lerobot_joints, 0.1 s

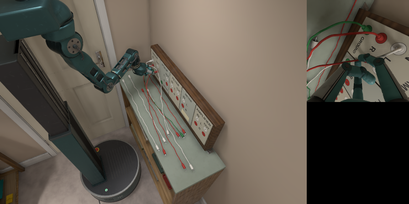R joints -33 13 92 -5 -98 30, 518 209 980, 76 3 -65, 65 2 76, 15, tips 0 30 105, 8 5 152, -8 5 152. Torso joints 836. Base. Camera 151 -727 1864, 24 59 -77, 92 -39 -2
{"j1.pos": -33.2, "j2.pos": 13.2, "j3.pos": 92.3, "j4.pos": -4.9, "j5.pos": -97.5, "j6.pos": 30.1, "grip.pos": 10, "thumb_x.pos": 0.0, "thumb_y.pos": 29.5, "thumb_z.pos": 105.1, "index_x.pos": 8.1, "index_y.pos": 4.7, "index_z.pos": 152.1, "middle_x.pos": -7.9, "middle_y.pos": 4.6, "middle_z.pos": 152.0, "t1.pos": 835.6, "forward.pos": 0.0, "left.pos": 0.0, "turn_left.pos": 0.0}

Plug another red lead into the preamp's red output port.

{"j1.pos": -32.0, "j2.pos": 15.3, "j3.pos": 89.2, "j4.pos": -4.8, "j5.pos": -95.8, "j6.pos": 29.3, "grip.pos": 0, "thumb_x.pos": 0.0, "thumb_y.pos": 29.4, "thumb_z.pos": 105.4, "index_x.pos": -0.9, "index_y.pos": -0.3, "index_z.pos": 146.6, "middle_x.pos": 0.6, "middle_y.pos": -0.4, "middle_z.pos": 146.5, "t1.pos": 835.6, "forward.pos": 0.1, "left.pos": 0.0, "turn_left.pos": 0.0}
